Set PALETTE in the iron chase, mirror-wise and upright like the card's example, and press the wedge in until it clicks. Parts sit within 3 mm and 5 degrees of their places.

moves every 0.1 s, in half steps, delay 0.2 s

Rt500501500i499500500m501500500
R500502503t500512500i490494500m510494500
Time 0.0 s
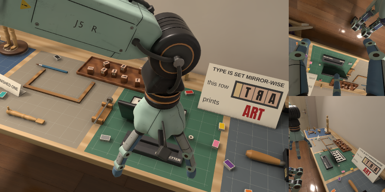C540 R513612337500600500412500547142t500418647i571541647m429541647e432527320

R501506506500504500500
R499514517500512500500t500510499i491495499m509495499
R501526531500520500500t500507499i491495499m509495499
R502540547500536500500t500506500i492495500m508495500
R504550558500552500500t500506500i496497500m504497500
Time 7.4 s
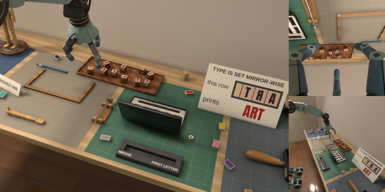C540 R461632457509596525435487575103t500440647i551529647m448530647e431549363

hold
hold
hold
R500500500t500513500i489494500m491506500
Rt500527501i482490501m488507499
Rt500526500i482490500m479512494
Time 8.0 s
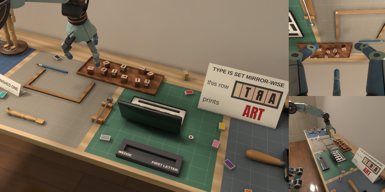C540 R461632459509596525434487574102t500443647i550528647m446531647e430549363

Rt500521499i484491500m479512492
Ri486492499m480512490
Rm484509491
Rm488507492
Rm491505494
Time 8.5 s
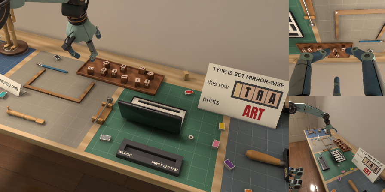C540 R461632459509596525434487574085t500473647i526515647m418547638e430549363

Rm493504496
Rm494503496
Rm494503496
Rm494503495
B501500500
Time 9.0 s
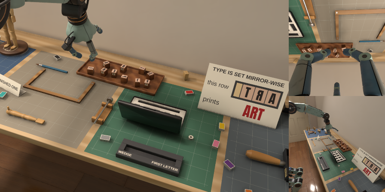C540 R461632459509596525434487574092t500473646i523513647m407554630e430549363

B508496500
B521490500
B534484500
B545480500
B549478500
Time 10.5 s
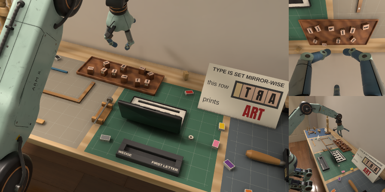C540 R490632481509596525434487574095t500473646i523513647m403556627e460549385

hold
R501506498
R503514500497498500500
R507532498490496503500
R512552497484496505500
R516572495475492506500
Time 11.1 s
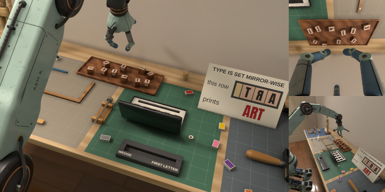C540 R491635481508597522434489574095t500473646i523513647m403556627e461552387

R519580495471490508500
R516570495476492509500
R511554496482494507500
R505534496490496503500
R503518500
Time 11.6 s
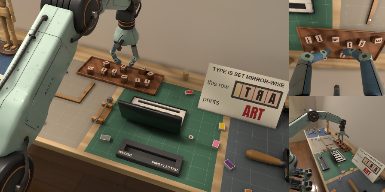C540 R495652479501600502429499571095t500473646i523513647m403556627e467570399

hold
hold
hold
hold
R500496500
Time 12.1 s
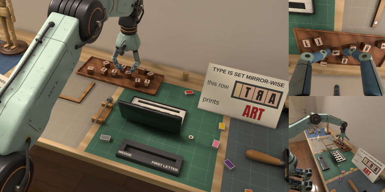C540 R496656479500600500428500570095t500473646i523513647m403556627e467572400

R500492500
R500478500
R500464500
R500450500
R499442502
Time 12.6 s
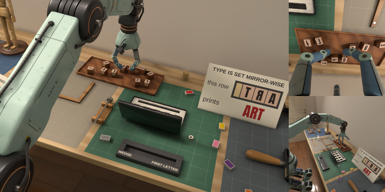C540 R496652479500600500428500570095t500473646i523513647m403556627e467570399

R499446502
R500458500
R501476498
R500488500
R500496500
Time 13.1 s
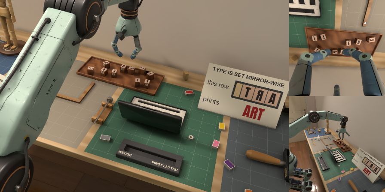C540 R495639479500600500428500570095t500473646i523513647m402556627e466567398

hold
hold
R499502502500496500500
R498506503500490500500
R498512506500478500500
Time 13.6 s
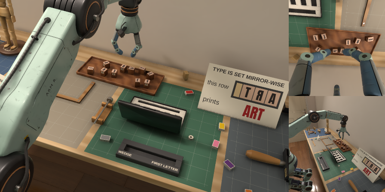C540 R495638479500600500428500569095t500473646i523513647m402556627e466568398

R499518512500462500500
R496524515500442500500
R495530516500422500500
R495530519500408500500
R495530519500400500500
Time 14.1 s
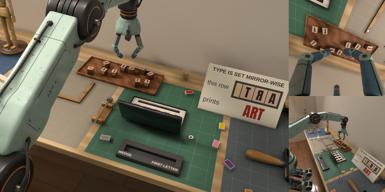C540 R494644482500600499405500531095t500473646i523513647m402556627e466573401

R495532519502400501500
R494530518502406501500
R496526515500424500500
R496522512500442500500
R497520510500458500500
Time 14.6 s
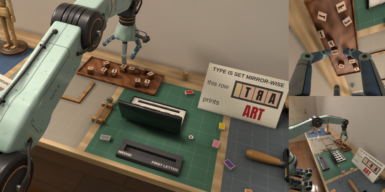C540 R493652487500600499415500447095t500473646i523513647m402556627e466582406

R498516506500472500500
R499510504502484501500
R500504503502490501500
R500502500
hold
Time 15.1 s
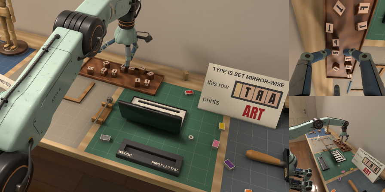C540 R493655489500600500431499428095t500473646i523513647m402556627e466586407

hold
R503500500501500498500
R506502499
R511506498504500498500
R517510498507498498500
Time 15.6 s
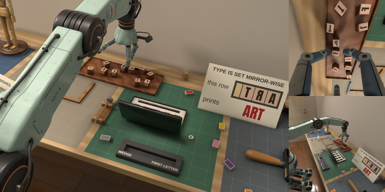C540 R493656488500600500431500427095t500473646i523513647m402556627e466585407

R519516495510498497500
R518524496510498497500
R511524498
R504522498
R500516500
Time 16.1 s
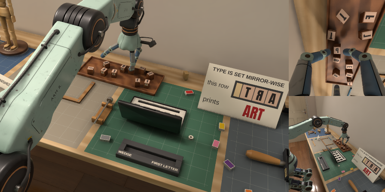C540 R498661488502600507432506427095t500473646i523513647m402556627e468580404

R500508500
hold
hold
Rt500510500i492495500
hold
Ri493496500
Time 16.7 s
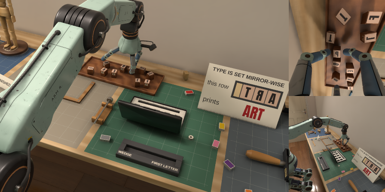C540 R498663488502600507432506427094t500473646i523513647m402556627e468581404

hold
Rt500503500i495497499
Ri493496498
Rt500504499i492494497
Rt500505498i492493496
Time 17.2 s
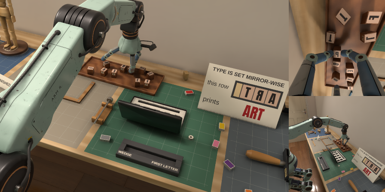C540 R498663488502600507432506427084t500482647i516510648m402556627e468581404

Rt500505497i493492495
Rt500506497i494490494
hold
hold
R500498500
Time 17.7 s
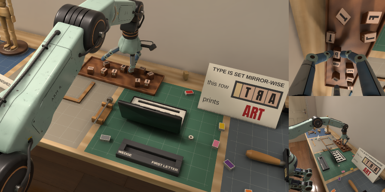C540 R498663488502600507432506427082t500482647i514509646m402556627e468581404

R500492500
R500480500
R500470497
R498460486
R496460472
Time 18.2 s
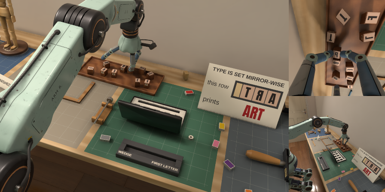C540 R498660488502600507432506427082t500482647i514509646m402556627e468579404

R495492464
R495530464499500502500
R497544478
R499538494
R500524500
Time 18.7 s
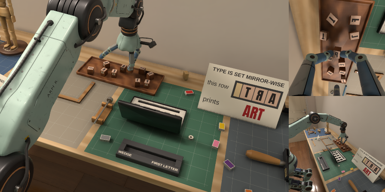C540 R497659480502600507432506426082t500482647i514509646m402556627e467570399

R500512500
hold
R500504500t500502500i502499502
Rt500503499
Ri503497503
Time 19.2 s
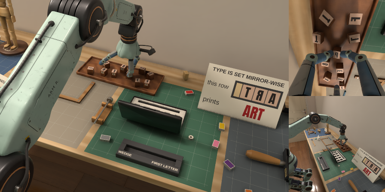C540 R496663480502600507432506426082t500482647i514509646m402556627e468571400

Rt500492500i509503501
Rt500484499i510505499
Rt500486498i508506498
Rt500492500i503503498
Rt500502501i498500499
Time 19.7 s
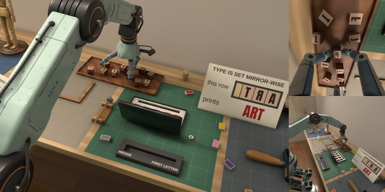C540 R496663480502600506432506426096t500472646i524513648m402556627e468571400

Rt500505501
Ri497498500
Rt500503500
hold
hold
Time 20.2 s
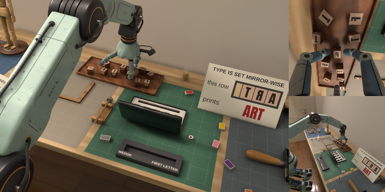C540 R496663480502600506432506426095t500473647i523513647m402556627e468571400

hold
R500496500
R500490500
R500476500
R502466501502508501500
R502468501503536502500
R503476502505566504500
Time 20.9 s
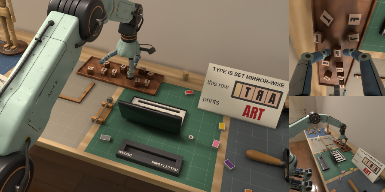C540 R496659480501600507431506428094t500473647i523513647m402556627e467569399

R504480505507590508500
R505484506508602509500
R507488510510606510500
R510494513509602512500
R509498512507584510500
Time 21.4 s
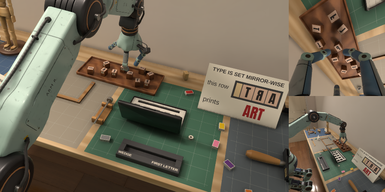C540 R498653482503599513400503503094t500473647i523513647m402556627e467566397

R507500510506568509500
R507500508505548506500
R505502506504532505500
R504504505502524504500
R502504504503520502500
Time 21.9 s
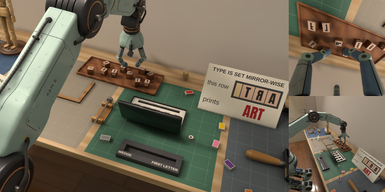C540 R500653484503599516418494557094t500473647i523513647m402556627e468567397

R502504501502514501500
R502502501502510501500
hold
R500502500
hold
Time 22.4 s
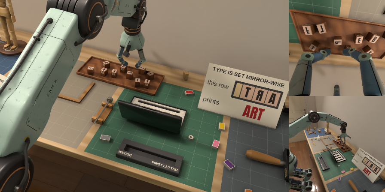C540 R500654485504598517426491567094t500473647i523513647m402556627e468567397

hold
R498500499497500500500
R498502496496500502500
R496508492490498503500
R496514489483496502500
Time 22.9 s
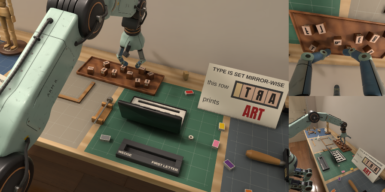C540 R500654485504599516426492567094t500473647i523513647m402556627e468568398

R494522488479496504500
R494526488479496504500
R496528492486498502500
R498524496494500501500
R500516497
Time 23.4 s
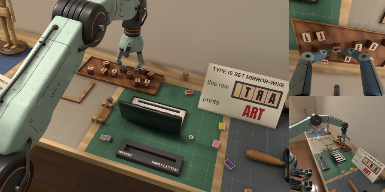C540 R499659481500600501424500565094t500473647i523513647m402556627e469578403

R500510500
hold
hold
R500500500
hold
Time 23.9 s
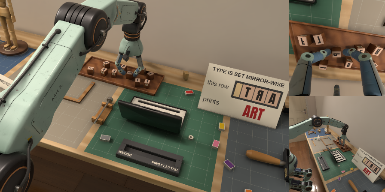C540 R499663481500600499424500565094t500473647i523513647m402556627e469579403

Rt500508500i494496500
hold
Rt500506500i495497500
Rt500503500i496498500
Rt500504499i494496498
Rt500506498i492495497
Rt500507497i491493496
